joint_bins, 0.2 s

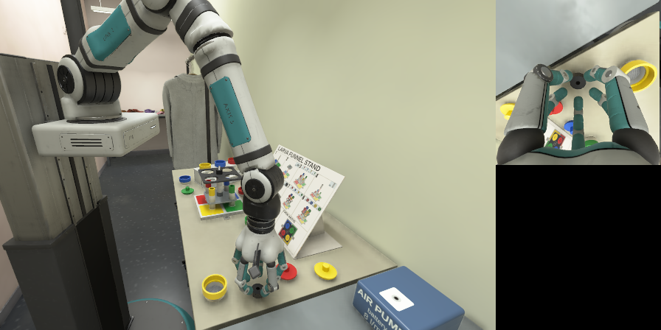R joints 31 56 100 0 25 -145, 502 -269 44, 0 0 -100, -40 91 0, 40, tips 0 -29 146, 27 -9 147, 16 22 146, -16 23 146, -27 -9 146. Torso joints 865. Base. Camera 442 -684 473, 7 94 -32, 100 -7 2

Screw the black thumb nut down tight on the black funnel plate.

128 128 128 128 128 128 66 128 128 128 128 128 128 128 128 128 128 128 128 128 128 128 128 128 128 128
